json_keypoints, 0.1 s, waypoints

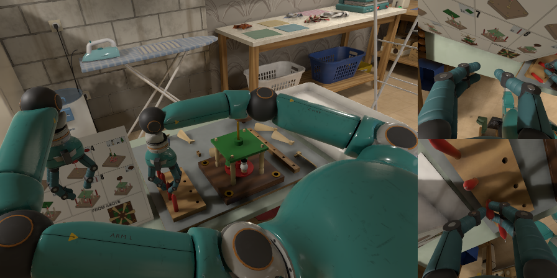R 511 175 85, 0 0 -100, -63 -77 0, 3, tips 0 -9 145, 12 10 146, -12 11 146. L 523 399 209, 2 1 -100, 8 -100 -1, 24, tips 0 21 145, 12 -20 146, -12 -20 146. Base. Camera -108 403 671, 70 -45 -55, -58 -81 -8
{"right": {"points": [510.9, 174.5, 205.1, 518.4, 183.6, 85.1, 504.0, 166.0, 85.1], "thumb": [0.0, -9.1, 145.4], "index": [11.5, 10.1, 146.2], "middle": [-11.5, 11.3, 146.4]}, "left": {"points": [520.8, 397.8, 328.5, 524.6, 377.3, 208.3, 520.8, 421.5, 208.8], "thumb": [0.0, 21.1, 145.0], "index": [11.5, -20.3, 146.4], "middle": [-11.5, -20.3, 146.1]}, "base": [0.0, 0.0, 0.000]}

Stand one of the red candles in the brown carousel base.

{"right": {"points": [513.9, 168.5, 242.9, 520.4, 176.6, 123.0, 507.6, 161.2, 122.9], "thumb": [0.0, -1.1, 141.4], "index": [11.5, 4.1, 144.2], "middle": [-11.5, 4.3, 144.3]}, "left": {"points": [521.4, 398.4, 328.6, 524.5, 377.2, 208.4, 520.8, 421.6, 208.8], "thumb": [0.0, 21.6, 145.0], "index": [11.5, -20.4, 146.4], "middle": [-11.5, -20.4, 146.1]}}
